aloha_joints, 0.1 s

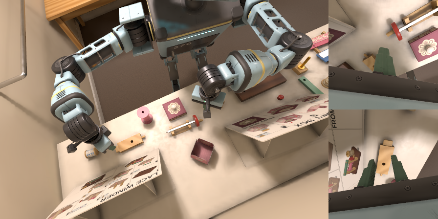R joints 133 69 -90 90 93 -99 -103, 519 -470 131, 0 0 -100, -83 -56 0, 34. L joints 127 5 -82 89 94 -99 48, 474 -43 132, 0 0 -100, -58 -81 0, 0. Torso joints 312. Base. Camera 766 -182 798, -45 -4 -89, 21 97 -15
[2.216, 0.096, -1.426, 1.551, 1.636, -1.727, 0.842, 0.00, 2.313, 1.202, -1.566, 1.567, 1.632, -1.728, -1.796, 0.31, 0.312, 0.000, 0.000, 0.000]

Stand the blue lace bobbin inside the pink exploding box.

[2.217, 0.094, -1.426, 1.550, 1.636, -1.728, 0.842, 0.00, 2.281, 1.246, -1.550, 1.484, 1.670, -1.708, -1.819, 0.53, 0.312, 0.000, 0.000, 0.000]
